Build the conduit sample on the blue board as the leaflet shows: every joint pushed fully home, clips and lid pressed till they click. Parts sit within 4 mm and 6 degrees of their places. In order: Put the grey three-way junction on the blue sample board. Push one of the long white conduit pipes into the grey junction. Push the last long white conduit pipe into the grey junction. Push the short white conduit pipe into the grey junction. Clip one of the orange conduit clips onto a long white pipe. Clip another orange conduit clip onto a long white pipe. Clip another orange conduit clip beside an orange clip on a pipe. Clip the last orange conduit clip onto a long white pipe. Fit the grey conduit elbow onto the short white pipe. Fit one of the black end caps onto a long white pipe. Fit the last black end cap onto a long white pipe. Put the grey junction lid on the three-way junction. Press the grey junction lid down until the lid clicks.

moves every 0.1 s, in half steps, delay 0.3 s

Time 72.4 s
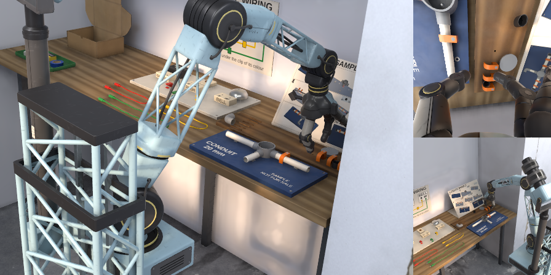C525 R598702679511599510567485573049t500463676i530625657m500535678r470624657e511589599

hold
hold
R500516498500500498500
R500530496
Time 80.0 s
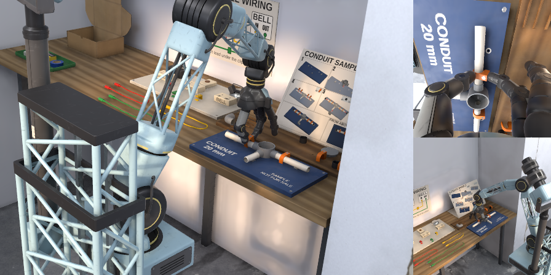C525 R544711703498600500567501574023t500474674i530595676m500520676r470596676e501588610

Ri500511494r500511493
Rt500502500i500508495r500509495
R500500500i500505496r500506496
Rr500504498
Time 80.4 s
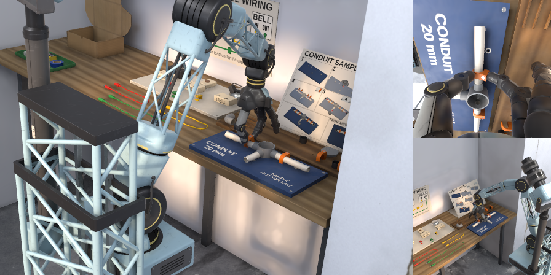C525 R544711703498600500567501574025t500472675i530607670m500521676r470607670e501588610

hold
Rt500503500i500502499m500495499r500501499
Rm500496499
R500504500t500501500i500499500m500499500
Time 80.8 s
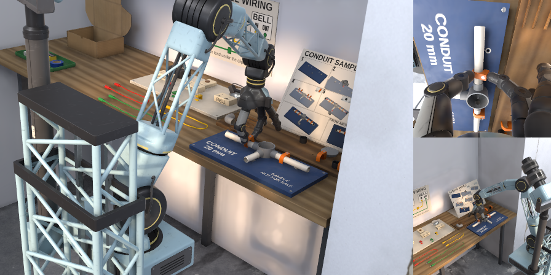C525 R544711703498600500567501574025t500472675i530613666m500521676r470614665e501588610

R500508498500500502500t500499500i500498501m500501500r500501500
hold
Rt500498500
R500506500t500498500m500501500
Rt500496500m500503500
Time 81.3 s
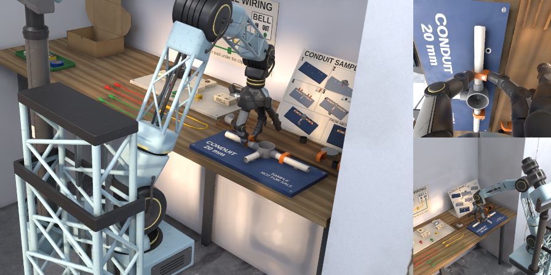C525 R544711703498600500567502574026t500472676i530614665m500522677r470616664e501588610

Rt500492500i500503498m500509500r500502498
Rt500490500i500507495m500512501r500505496
Rt500493500i500508494m500508501
Rt500499500i500507495
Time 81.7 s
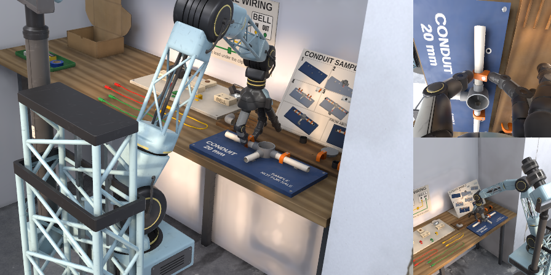C525 R544712703497600500567502574031t500470675i530614665m500524677r470616665e501588610

Ri500504496r500505496
Ri500502498r500505496
Ri500502498
R498500500500500498500i500503497
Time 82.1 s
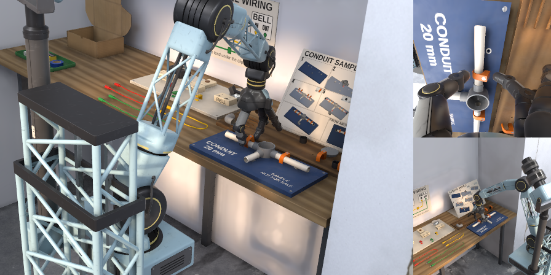C525 R544712703497600500567502574049t500462676i530622659m500534678r470620661e501588610

R498500498508500492500i500505496
R496500494516500484500
R494498492522500480500
R494498494522500478500i500501499
